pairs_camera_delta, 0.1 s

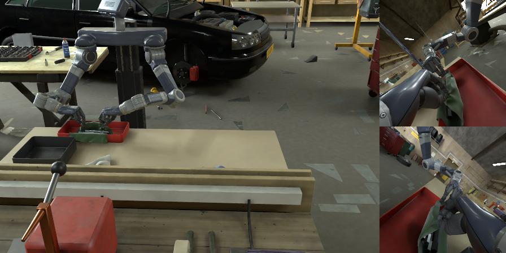R -581 -18 2010, 45 82 36, 89 -39 -23, 0, tips 16 43 124, 23 53 124, 6 47 125, -10 43 56, -22 42 51. L -455 -15 2003, -44 80 40, 90 42 15, 0, tips 13 -44 123, 23 -55 125, 2 -53 125, -10 -43 56, -22 -42 51. Base. Camera 1744, -1 -90 -43

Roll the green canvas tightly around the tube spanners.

R: position x=+0 y=+2 z=-3 rotation rx=+0.1 ry=+0.7 rz=-0.3 thumb thumb_x=+2 thumb_y=+27 thumb_z=-14 index index_x=-2 index_y=-10 index_z=-5 middle middle_x=-1 middle_y=-13 middle_z=-8 ring ring_x=+0 ring_y=+0 ring_z=+0 little little_x=+0 little_y=+0 little_z=+0 | L: position x=+0 y=+3 z=-4 rotation rx=-0.1 ry=+0.0 rz=+0.0 thumb thumb_x=+5 thumb_y=-24 thumb_z=-12 index index_x=-2 index_y=+10 index_z=-4 middle middle_x=+3 middle_y=+13 middle_z=-7 ring ring_x=-1 ring_y=+0 ring_z=+0 little little_x=+0 little_y=+0 little_z=+0
